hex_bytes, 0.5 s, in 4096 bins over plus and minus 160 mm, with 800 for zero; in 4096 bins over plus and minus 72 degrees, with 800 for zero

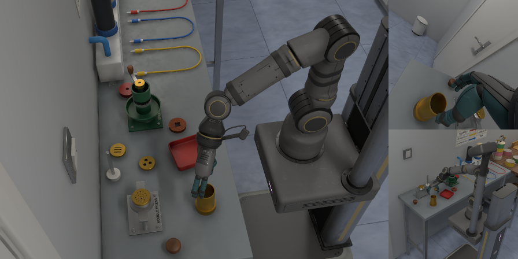R 18 993 600, -1 100 0, -38 0 -92, 61, tips 13 2 104, 18 76 105, 3 76 105. Base. Camera 1118, -1 79 62, 100 1 0

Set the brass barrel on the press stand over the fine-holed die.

8087FB85C8048077F43DF800800800800800800800800800800800800
